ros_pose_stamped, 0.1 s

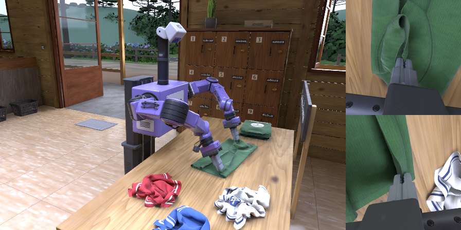R 431 -100 839, 56 -9 -83, 82 -12 56, 5. L 419 252 867, 39 -6 -92, -91 13 -40, 3. Base. Camera 715 -1132 1414, -45 85 -29, 88 47 2
right_pose: {position: {x: 0.4312, y: -0.0997, z: 0.8395}, orientation: {x: 0.724, y: 0.624, z: 0.191, w: 0.224}}
right_gripper: {position: 0.0046}
left_pose: {position: {x: 0.4191, y: 0.2523, z: 0.8671}, orientation: {x: -0.640, y: 0.741, z: -0.153, w: 0.131}}
left_gripper: {position: 0.0026}
base: {forward: 0.0000, left: 0.0000, turn_left: 0.000}

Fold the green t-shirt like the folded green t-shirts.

right_pose: {position: {x: 0.4266, y: -0.0990, z: 0.8303}, orientation: {x: 0.715, y: 0.616, z: 0.214, w: 0.251}}
right_gripper: {position: 0.0000}
left_pose: {position: {x: 0.4098, y: 0.2536, z: 0.8453}, orientation: {x: -0.634, y: 0.741, z: -0.168, w: 0.144}}
left_gripper: {position: 0.0054}
base: {forward: -0.0001, left: 0.0000, turn_left: 0.000}
